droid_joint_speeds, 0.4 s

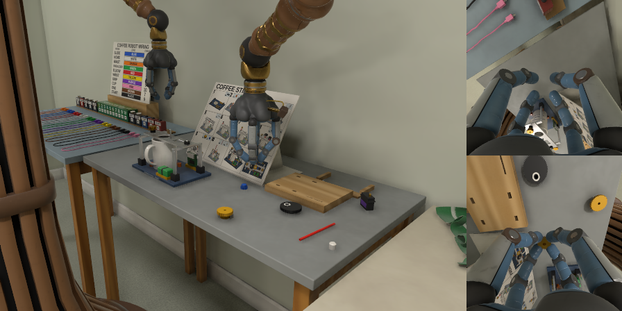R joints 69 79 -128 124 57 -67 -63, 459 -315 121, 1 0 -100, -62 79 -1, 18, tips 0 -18 178, 18 0 178, 0 19 178, -19 0 178. L joints 52 100 -128 114 83 -52 -102, 576 309 207, 0 0 -100, 96 28 0, 36, tips 0 28 179, 28 0 179, 0 -27 179, -28 0 178. Torso joints 522. Base. Camera -281 -1000 452, 66 68 -31, 72 -69 1

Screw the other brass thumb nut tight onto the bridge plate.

[-0.53, 0.11, -0.03, 0.25, -0.01, -0.03, -0.63, 0.98, 0.000, 0.000, 0.000, 0.002, 0.002, 0.000, 0.000, 0.000, 0.000, 0.000, -0.004, 0.000, 0.00, 0.00, 0.00, 0.00, 0.00, 0.00, 0.00, 0.82, 0.000, 0.000, 0.000, 0.000, 0.000, 0.000, 0.000, 0.000, 0.000, 0.000, 0.000, 0.000, 0.000, 0.000, 0.000, 0.000]
